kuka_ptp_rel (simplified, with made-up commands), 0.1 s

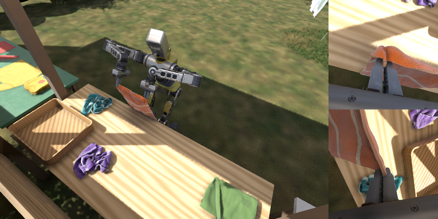R joints 127 30 -96 97 -81 88 -23, 481 -99 1112, 44 0 -90, 90 -1 44, 3. L joints 129 39 -99 105 99 -86 -111, 468 145 1100, 44 0 -90, 7 -100 4, 5. Torso joints 334. Base. Camera 1120 651 1936, -58 -31 -75, -53 85 6

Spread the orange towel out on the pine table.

R: PTP_REL {A1 -1.30, A2 -0.43, A3 -0.49, A4 -1.26, A5 -0.71, A6 -0.81, A7 -0.83}
R: GRIP(3.9)
L: PTP_REL {A1 -1.42, A2 -0.61, A3 -0.44, A4 -1.38, A5 -0.77, A6 0.75, A7 -0.75}
L: GRIP(5.2)
